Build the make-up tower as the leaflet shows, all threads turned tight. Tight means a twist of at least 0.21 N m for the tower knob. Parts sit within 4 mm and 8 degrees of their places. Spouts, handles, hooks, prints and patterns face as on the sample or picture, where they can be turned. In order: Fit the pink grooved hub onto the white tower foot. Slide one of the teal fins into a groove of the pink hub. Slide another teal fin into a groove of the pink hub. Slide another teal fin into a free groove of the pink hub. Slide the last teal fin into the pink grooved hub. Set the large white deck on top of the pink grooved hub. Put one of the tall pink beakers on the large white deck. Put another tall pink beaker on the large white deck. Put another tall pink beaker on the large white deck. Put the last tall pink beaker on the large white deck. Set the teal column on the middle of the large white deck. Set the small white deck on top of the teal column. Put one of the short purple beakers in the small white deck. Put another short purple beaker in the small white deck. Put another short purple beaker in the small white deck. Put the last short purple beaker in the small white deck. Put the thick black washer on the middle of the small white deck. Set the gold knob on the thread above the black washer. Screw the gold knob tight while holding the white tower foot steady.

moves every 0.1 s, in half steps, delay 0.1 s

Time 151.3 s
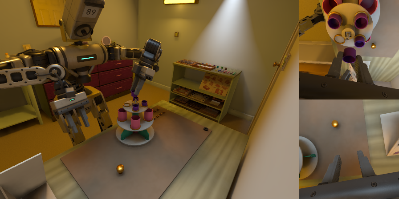C527 R441591360534591476441500419037e354546350 L483571405464591478552500414028e507542486

L463554514501532502500
L483552508501516502500
L494536502500506500500
L500518500
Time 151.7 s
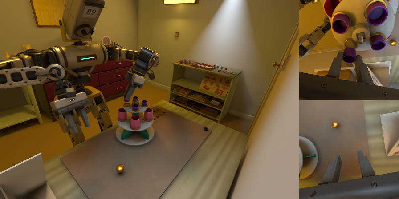C527 R441590360534591475441500419037e354546350 L476580407460591486533500405028e507547484

hold
hold
hold
L500506500
L502514499498502501500
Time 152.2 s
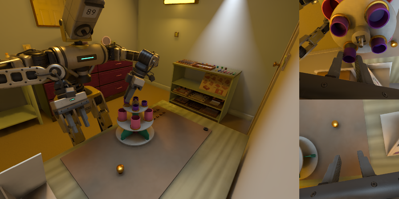C527 R441590360534591475441500419037e354546350 L476582407460591486533500405028e507549485

L502516499
L502512499
L500510500
L500510500
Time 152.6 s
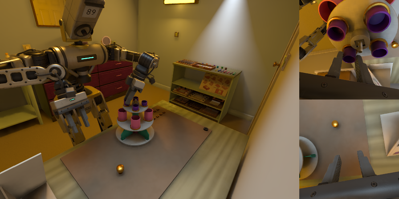C527 R441590360534591475441500419037e354546350 L476585407459590486532499405028e507550485

hold
hold
hold
hold
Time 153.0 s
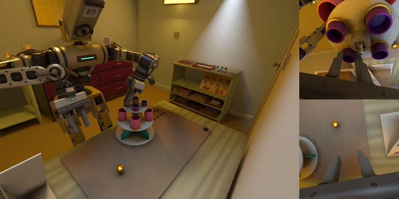C527 R441590360534591475441500419037e354546350 L476586407460590486532499405028e507551485

L500500500500500500510
L500500500500500500509
L500498500
L501484502
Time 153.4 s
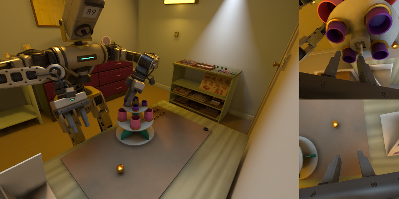C527 R441590360534591475441500419037e354546350 L476586407460590486532499405037e507551485

L506466501500502497500
L518448504502504493500
L535442506505508486500
L567460512507512477500e495450491
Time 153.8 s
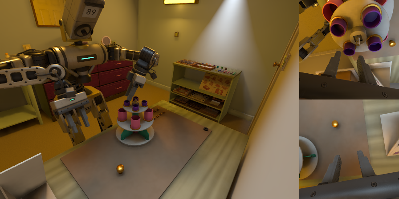C527 R441590360534591475441500419037e354546350 L479577408463592488530499404037e507547484

L593486516508518468500e496458495
L606512519509520465500e498474501
L609530520508520464500
L609538517505520464500
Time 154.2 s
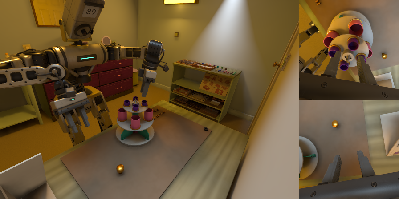C527 R441590360534591475441500419037e354546350 L499576411484599497517500401037e506539483

L607540518502520463500
L606540517502518463500
L608538515502518463500
L607536514499520463500
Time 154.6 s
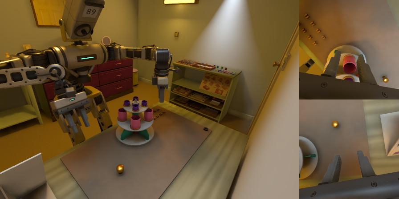C527 R441590360534591475441500419037e354546350 L522584415510599500502500400037e507539486

L607536514498520464512e508504524
L607536514498520464500e508508524
L605534512495518464500
L605536512493518465500
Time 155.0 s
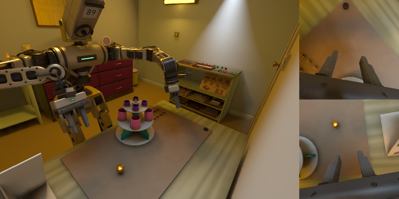C527 R441590360534591475441500419037e354547350 L546592418536593495487500401049e509541490

L605536512492520463500
L604534511492520463500
L603534509490520465500
L600538509487520467500
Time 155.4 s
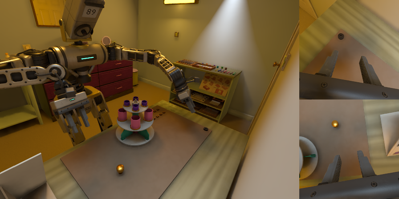C527 R441590360534591475441500419037e354546350 L569599421558580484473501404049e510547496

L593546509487518467500
L580560506487516470500
L565570503489514476500
L541572501489512483500
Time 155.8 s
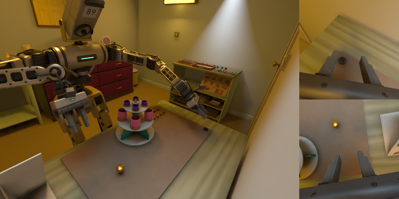C527 R441590360534591475441500419037e354546350 L588611423572563470460501408049e510556498

L523566500491508489500
L509552498
L503534498498502497500
L499516498
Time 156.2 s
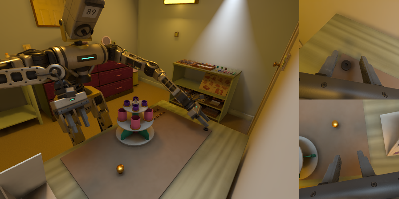C527 R441590360534591475441500419037e354546350 L593623423574556464456500410049e507565493

hold
L500500500
hold
hold
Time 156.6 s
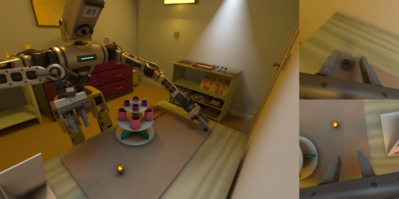C527 R441590360534591475441500419037e354546350 L593624423574556463455500410049e506567492

L500516500
L501532502
L501536502
L502526499
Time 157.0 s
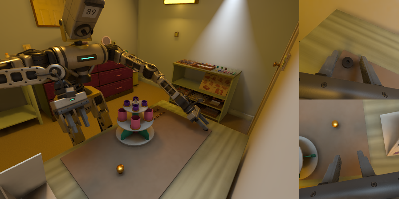C527 R441590360534591475441500419037e354546350 L593629423574556463455500410049e505569490

L499516498
hold
L500500500
L500498500500498500473
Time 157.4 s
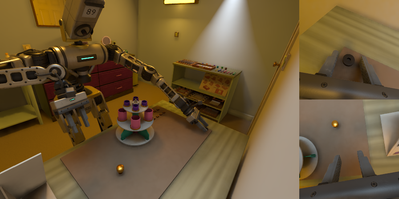C527 R441590360534591475441500419037e354546350 L593631423574556463455500410049e503571487

hold
L500500500500500500500
hold
hold
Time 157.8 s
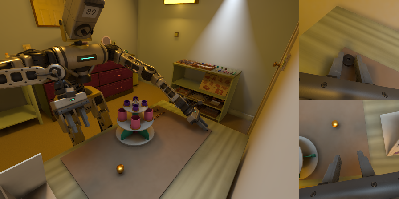C527 R441590360534591475441500419037e354546350 L593631423575556464456500410025e503571487

hold
L500484500
L500462500
L494438499
L486422498500502500500e529446551
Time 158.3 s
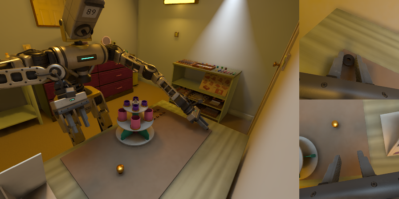C527 R441590360534591475441500419037e354546350 L593629423575556464456500410025e505569490

L469412496500504500500
L452412494500504500500
L433420488500506500500
L419432487500506500500
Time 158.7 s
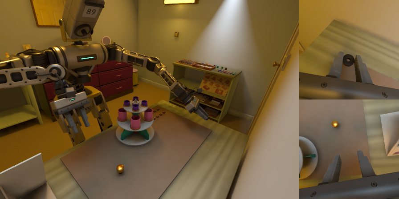C527 R441590360534591475441500419037e354546350 L586610422574555462454500411025e510558502

L408448485500506500500
L402458484500508503500
L398464482500508503500
L398464482500508500500
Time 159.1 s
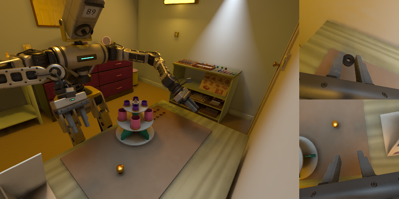C527 R441590360534591476441500419037e354546350 L567597419572556458450500414025e512552511

L397466484500508500500
L397466484500506500500
L398466482500506500500
L397466481501508502500e501478479
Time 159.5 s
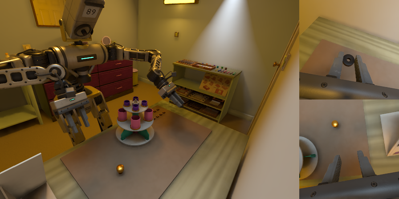C527 R441590360534591475441500419037e354546350 L545589416570555454445500416025e512549513

L397466481501508502500
L398464482500508500500
L398464482500508500500
L398466485500506500500
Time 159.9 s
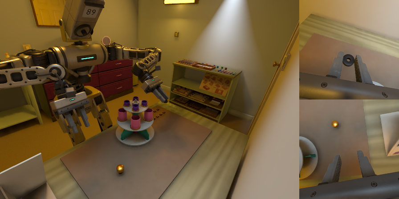C527 R441590360534591475441500419037e354546350 L523581413567555451441500420025e512545507

L398468485500506500500
L399470484500508500500
L411480486501506502500
L427490488500504500500
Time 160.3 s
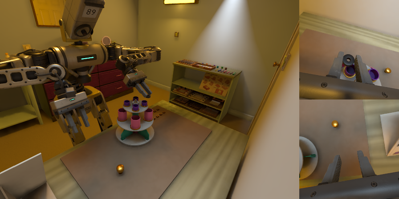C527 R441590360534591475441500419037e354546350 L500574410564555447436500423025e510541495

L451504492500504500500
L474510495
L490510497
hold
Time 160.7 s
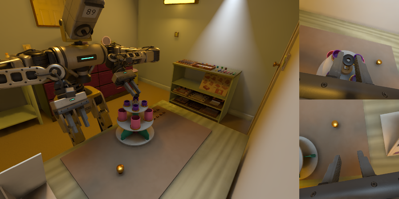C527 R441590360534591475441500419037e354546350 L489574408563556446434500424025e507541487

hold
hold
L500508500
L500516500
L500518500
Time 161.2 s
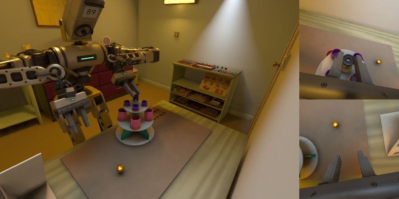C527 R441590360534591475441500419037e354546350 L489575408563556446434500424025e507542486

L500516500
L500518500
L500520500
L500518500
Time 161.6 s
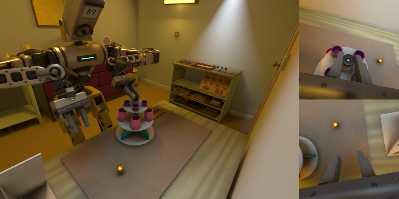C527 R441590360534591475441500419037e354546350 L489579408563556446434500425025e507544486

L500514500
hold
hold
hold
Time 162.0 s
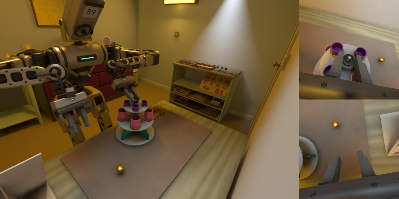C527 R441590360534591475441500419037e354546350 L489582408563556446434500425025e507545486

R510508497502500503500 L500500500500500500510
R524516492505502506500 L501498502500500500509
R537526486507504510500 L502486503
R549532485510504513500 L505470506501500502500
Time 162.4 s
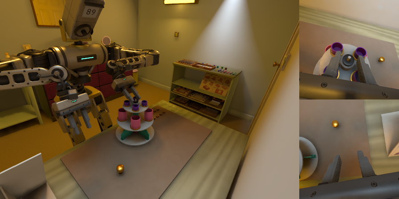C527 R444592359532592477441500419037e358547350 L489582408563556446434500425034e507545486

R561540481512504516500 L514462525505502506500
R569548478513504520500 L527464545509502511500
R574550478516504521500 L540482568515504516500
R574550478515506519515 L548500582517504519500
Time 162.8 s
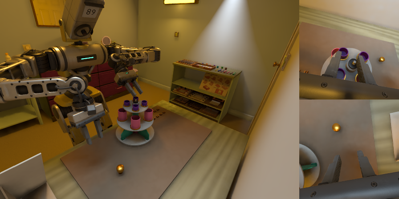C527 R456601355519597485438500421037e375550349 L492575413560560447434500425034e510541494

R571550478513506517500 L550516588517504519500
R565552480513504517500 L550524588517504519500
R554548481513504513500 L550528588520504520500
R540542487507502510500 L550528588520504520500
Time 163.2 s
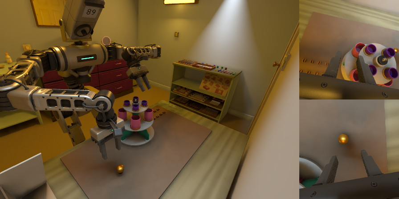C527 R472612350505600496435500424052e397554355 L502577431548575454431500427034e511541519

R524534492504502505500 L546530586519504518500
R512524496 L545532581517504519500
R503512498500500500500 L538534569515504516500
L529532554513504510500
